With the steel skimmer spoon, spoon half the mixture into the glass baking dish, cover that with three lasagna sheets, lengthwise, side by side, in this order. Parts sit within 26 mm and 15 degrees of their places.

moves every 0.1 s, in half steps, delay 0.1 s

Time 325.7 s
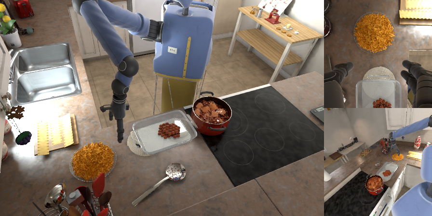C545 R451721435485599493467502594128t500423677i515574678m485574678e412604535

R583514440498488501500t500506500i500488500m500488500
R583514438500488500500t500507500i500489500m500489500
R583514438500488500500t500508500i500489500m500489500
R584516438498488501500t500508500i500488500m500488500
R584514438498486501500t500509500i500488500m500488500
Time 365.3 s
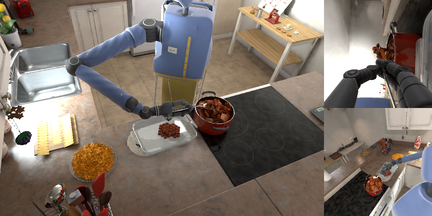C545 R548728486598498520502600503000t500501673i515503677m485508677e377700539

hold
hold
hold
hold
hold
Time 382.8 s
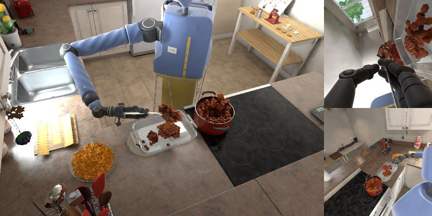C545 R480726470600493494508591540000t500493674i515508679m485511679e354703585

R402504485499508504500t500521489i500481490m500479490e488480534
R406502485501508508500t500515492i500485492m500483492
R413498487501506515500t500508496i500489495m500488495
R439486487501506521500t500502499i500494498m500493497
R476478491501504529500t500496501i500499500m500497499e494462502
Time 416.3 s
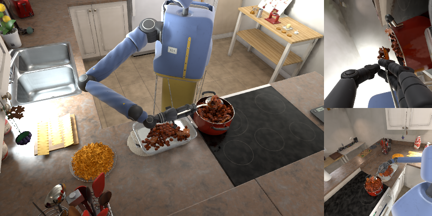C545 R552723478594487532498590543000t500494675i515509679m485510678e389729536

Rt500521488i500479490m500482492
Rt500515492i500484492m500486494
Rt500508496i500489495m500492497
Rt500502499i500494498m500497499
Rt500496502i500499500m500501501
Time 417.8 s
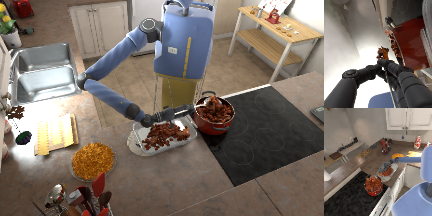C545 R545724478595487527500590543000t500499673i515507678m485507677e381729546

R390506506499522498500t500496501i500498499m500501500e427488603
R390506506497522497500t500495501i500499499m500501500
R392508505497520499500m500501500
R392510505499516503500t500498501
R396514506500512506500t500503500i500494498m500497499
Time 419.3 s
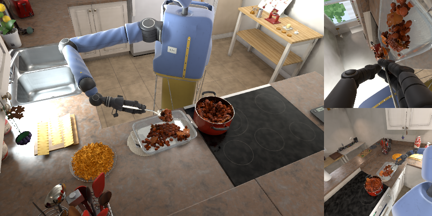C545 R480729481597524497479589540000t500496674i515509679m485509678e352698591

R539468502501498540500t500502499i500494498m500497499
R543464502501498540500t500511494i500487494m500490496
R547460501499498540500t500520488i500480489m500483491
R551456502498500539500t500516491i500483491m500486493
R554454503500500538500t500509495i500489495m500492496
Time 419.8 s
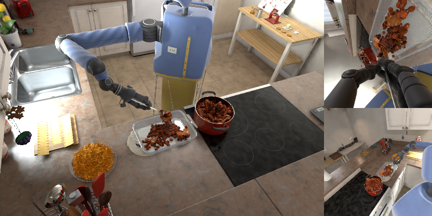C545 R489722481582557498448576539000t500498673i515507678m485507677e356682575

R558456503501500540500t500502499i500494498m500497499
R560462503501498540500t500497502i500499500m500501501
R565466503501498540500t500496502i500499500m500502501e570404402
R566472503501500540500t500497501
R568476502499500540500
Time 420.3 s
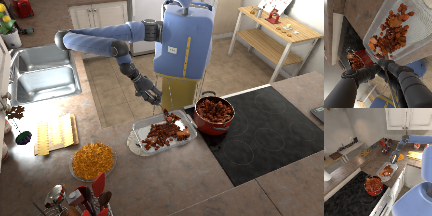C545 R503713481557582498425553539000t500496674i515508679m485508678e370661550

R568482502498500539500i500498499
R568486502500500538500e614396419
R567492505500500538500e622378435
R556494504500500532500e610386458
R539496504499500523500i500497499m500501500e584410480
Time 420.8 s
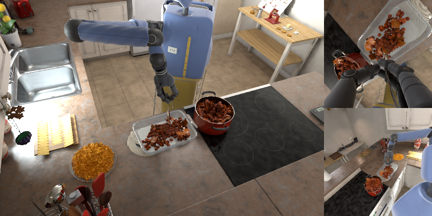C545 R519710481525597498411524539000t500494675i515508679m485508678e400632527

R520498502500500513500m500499500e547448495
R507496502499500504500t500501500
R501498502
hold
Ri500497499
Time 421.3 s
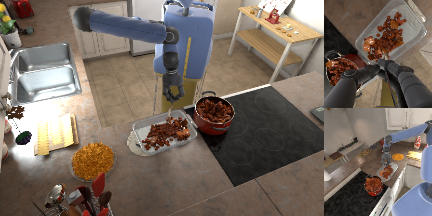C545 R524710481515599498409514539000t500495675i515507679m485508678e412620524

hold
R507496502
R507496502
hold
hold
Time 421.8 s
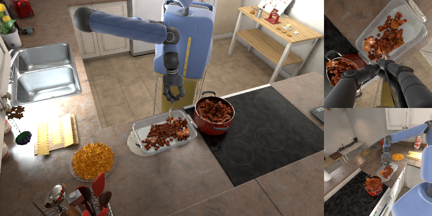C545 R525710481515599498409514539000t500495675i515507679m485508678e412619524

Ri500496498m500499499
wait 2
Rm500499500
R505484503e501484508
R512452504e514440529
R528426503500506500500e530404545
R550422498499520498500e544416530
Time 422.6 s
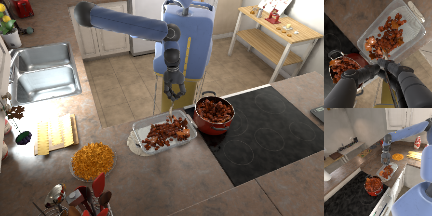C545 R526704481515599498409514540000t500494675i515507679m485507678e414614526

R567432492499530498500e550450504
R573450486499536498500e556460496
R573460486499538496500e558454503
R574458488497538497500t500501500e557460500
R575458491497538497500e557478489
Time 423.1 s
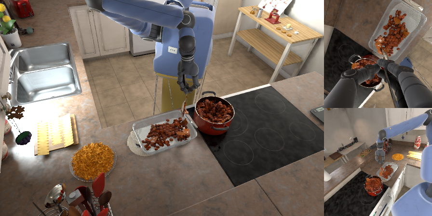C545 R543689478515599493425516565000t500494675i515507679m485507678e429596530

R579462490499536496500e561486481
R587468488499536496500e573488477
R599476486497536497500e586488473
R607482485497534499500e596492472
R611486486497532499500e608482482
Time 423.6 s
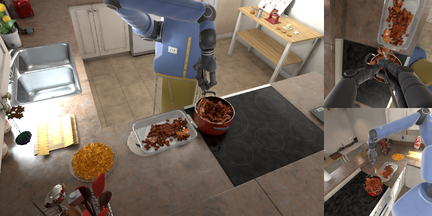C545 R566681474514598486452519585000t500494675i515507679m485507678e449590525

R609490486497532499500e614468501
R609490486497530499500e615476503
R607490487497530499500e614494493
R602496484497528499500t500502500e608506489
R592504484497524499500e597512488
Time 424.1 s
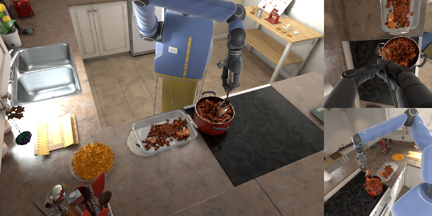C545 R595678469510598482478520596000t500494675i515507679m485507678e481585524

R564522483497516499500e568520483
R534534488497508499500
R507540502
R491540516499500498500
R481536530
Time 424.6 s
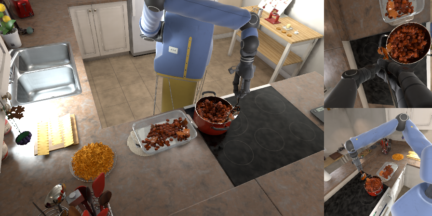C545 R606687466508598480488520597000t500495675i515507679m485507678e497589520

R477536537
R481542536
R486544532
R486546532
R482544536
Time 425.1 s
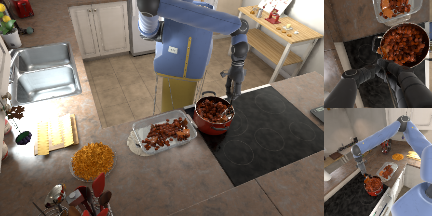C545 R601698475509597480488521597000t500495676i515506678m485506678e490593516

R478536541i500497499e478512493
R477522544503498501500t500499501i500500499m500503501
R479504543503492503500t500509496i500494497m500496498
R488486534504484505500t500518490i500487493m500489494
R501466516506472504500t500525486i500482491m500485492
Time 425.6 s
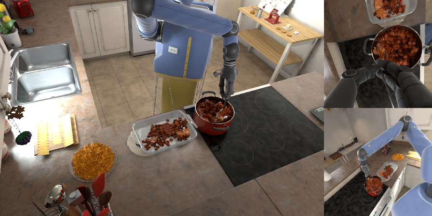C545 R596703485511597479485522596000t500494676i515503677m485505677e483595515

R515452506506464506500m500485492
R520446502506462504500t500521488i500485492m500487493
R524450502506462504500t500522487i500484492m500484492
R528456503503462503500
R534468506501462502500e522482514
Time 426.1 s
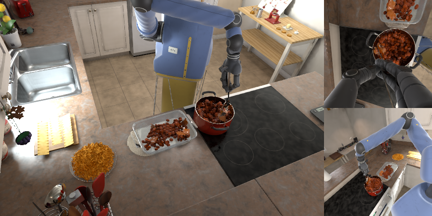C545 R600692486513598487453518587000t500497675i515502677m485505677e482590519

R539480508501462502500i500484491e527486510
R543488509501464502500e531502498
R546492510501462502500e532512489
R544498511500464500500e531510492
R537508511500468500500
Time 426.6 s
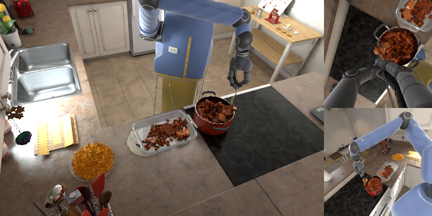C545 R610688488515599492426516565000t500497675i515501677m485505677e490588520

R529522509500474500500
R515538506
R503552503500496500500
R499558503
R492578503
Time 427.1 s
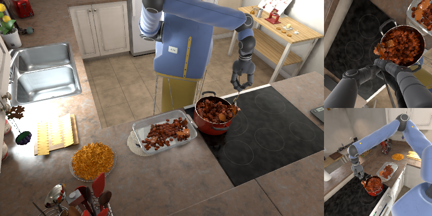C545 R614693490516598495417517553000t500497675i515499675m485505677e495591518

R505502496500500500500
hold
R513502494501500502500
hold
hold
